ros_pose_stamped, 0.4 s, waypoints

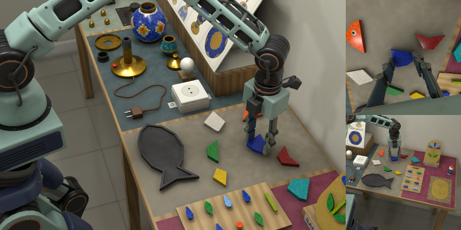R 546 -292 33, 2 -1 -100, 16 -99 1, 48. Camera -96 -925 959, 37 62 -69, 86 -52 0
pose: {position: {x: 0.5464, y: -0.2923, z: 0.0328}, orientation: {x: 0.997, y: 0.081, z: 0.008, w: 0.004}}
gripper: {position: 0.0476}

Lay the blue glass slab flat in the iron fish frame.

pose: {position: {x: 0.5386, y: -0.2872, z: 0.0673}, orientation: {x: 0.999, y: 0.031, z: 0.007, w: 0.000}}
gripper: {position: 0.0381}
